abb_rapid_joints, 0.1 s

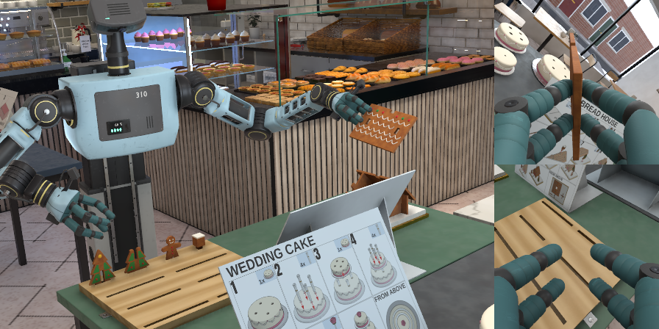R joints 8 52 -3 111 93 -62 48, 513 -220 198, 45 72 -53, 84 -54 0, 24, tips 19 -20 131, 19 20 131, -19 20 131, -19 -20 131. L joints -18 52 44 106 87 -36 108, 536 526 347, 99 -9 -11, 1 -72 70, 1, tips 18 8 131, 19 -9 131, -19 -9 130, -19 8 130. Torso joints 714. Base. Camera 1934 -599 736, -85 45 -28, 49 87 -5
T_ROB_R: MoveAbsJ [7.7,52.4,-2.6,111.1,93.0,-62.0,47.9], vmax, fine, tool0;
T_ROB_R: g_MoveTo 24.0;
T_ROB_R: Set_thumb [18.6,-20.3,131.0];
T_ROB_R: Set_index [18.6,19.9,131.0];
T_ROB_R: Set_middle [-18.6,19.6,130.8];
T_ROB_R: Set_ring [-18.6,-19.6,130.6];
T_ROB_L: MoveAbsJ [-17.9,52.4,43.6,106.3,87.3,-36.3,108.4], vmax, fine, tool0;
T_ROB_L: g_MoveTo 0.9;
T_ROB_L: Set_thumb [18.3,8.3,131.3];
T_ROB_L: Set_index [18.6,-8.8,131.0];
T_ROB_L: Set_middle [-18.6,-8.6,130.2];
T_ROB_L: Set_ring [-18.6,8.5,130.4];
Set_torso [713.8];
Set_base [0.0,0.0,0.0];

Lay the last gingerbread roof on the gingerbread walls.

T_ROB_R: MoveAbsJ [8.9,51.9,-3.6,109.6,92.9,-62.3,47.4], vmax, fine, tool0;
T_ROB_R: g_MoveTo 24.5;
T_ROB_R: Set_thumb [18.7,-19.5,130.6];
T_ROB_R: Set_index [18.6,20.4,130.9];
T_ROB_R: Set_middle [-18.6,20.3,130.6];
T_ROB_R: Set_ring [-18.6,-19.7,130.3];
T_ROB_L: MoveAbsJ [-17.3,53.2,42.1,105.7,87.0,-35.5,108.8], vmax, fine, tool0;
T_ROB_L: g_MoveTo 0.0;
T_ROB_L: Set_thumb [18.3,-7.9,123.7];
T_ROB_L: Set_index [18.6,16.8,116.0];
T_ROB_L: Set_middle [-18.6,14.4,116.9];
T_ROB_L: Set_ring [-18.6,-14.6,117.4];
Set_base [-46.4,-4.6,5.4];
